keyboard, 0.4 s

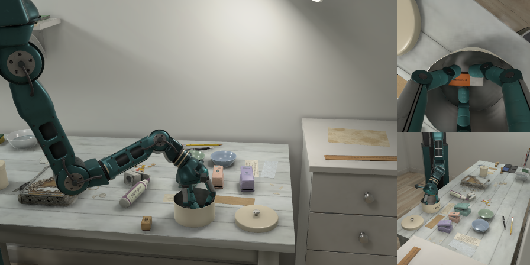R -13 716 1166, 22 96 -17, -97 23 6, 27, tips 0 -14 153, 15 9 149, -29 17 153. Camera 749, -1 37 93, 100 3 0

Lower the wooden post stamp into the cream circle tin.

> r9 z2
